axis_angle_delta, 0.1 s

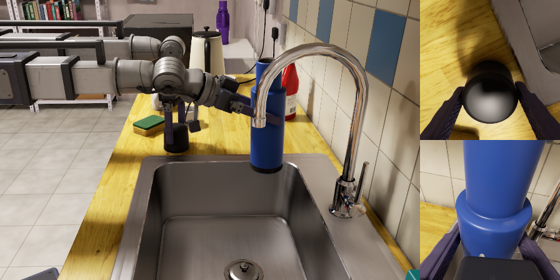R 698 -525 1093, 85 -32 -41, -35 -94 0, 72. L 617 -235 953, 0 0 -100, -79 -61 0, 71. Camera 158 -1110 1405, 49 75 -43, 84 -55 0

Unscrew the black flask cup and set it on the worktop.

right position: -0.1 0.0 0.0; rotation: 0.61 0.78 -0.14 0.2; gripper: 6.3
left position: 0.0 0.0 0.1; rotation: -0.94 -0.31 0.12 0.1; gripper: 6.1
